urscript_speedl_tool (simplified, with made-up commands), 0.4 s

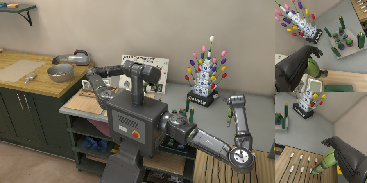R 512 811 997, 0 100 0, 54 0 84, 96, tips 15 -12 123, 21 106 124, 4 106 125, -13 107 122, -28 104 102. L 87 880 1421, 2 100 1, -98 2 -20, 60, tips 15 -9 125, 24 -85 126, 6 -82 125, -10 -40 66, -21 -39 60. Base. Camera 1065, -1 53 85, 100 1 0

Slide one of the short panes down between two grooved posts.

right: speedl(in_tool([0.001, -0.001, 0.000, 0.00, 0.00, 0.00]), a=5)
right: rq_move(0)
right: set_thumb([0.000, 0.000, 0.000])
right: set_index([0.000, 0.000, 0.000])
right: set_middle([0.000, 0.000, 0.000])
right: set_ring([0.000, 0.000, 0.000])
right: set_little([0.000, 0.000, 0.000])
left: speedl(in_tool([-0.173, 0.155, 0.013, -0.02, -0.02, -0.55]), a=5)
left: rq_move(184)
left: set_thumb([0.000, -0.029, 0.000])
left: set_index([0.001, 0.040, 0.000])
left: set_middle([0.000, 0.029, 0.000])
left: set_ring([0.000, 0.000, 0.000])
left: set_little([0.000, 0.000, 0.000])
set_base([0.000, 0.000, 0.000])
